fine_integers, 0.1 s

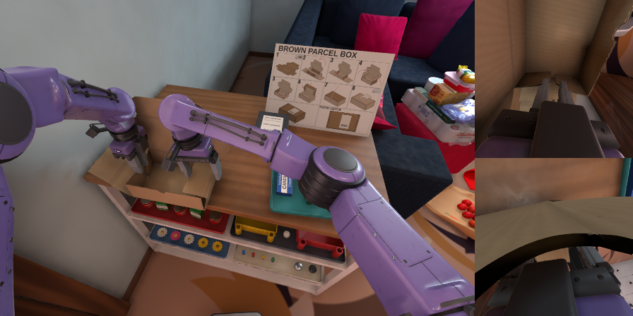R 512 79 890, -4 -15 -99, -25 -96 15, 84. L 564 278 871, -4 2 -100, -97 25 5, 22. Base. Head -2 48. Camera 125 -5 1380, 67 -3 -74, -4 -100 0
51160,7882,89000,29667,-3789,-243,8380,56406,27789,87114,19021,-24689,-609,2234,0,0,0,-429,8409

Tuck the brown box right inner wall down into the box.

51264,7514,86581,29355,-3741,-326,8377,56412,27964,86123,19004,-24628,-655,2385,3,-1,-4,-455,8401
